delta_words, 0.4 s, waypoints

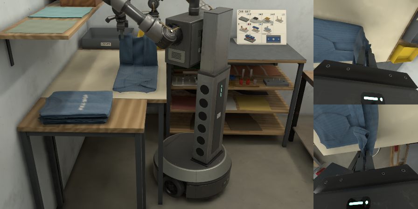R -19 572 2139, 0 99 -17, 2 17 99, 5. L -227 573 2138, 1 94 33, 2 -33 94, 6. Base. Camera 803, 0 45 89, 100 0 0

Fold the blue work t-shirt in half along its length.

R up 1 near 5 tipaway 0 close 5 L up 1 near 4 tipaway 1 open 1 B500500500
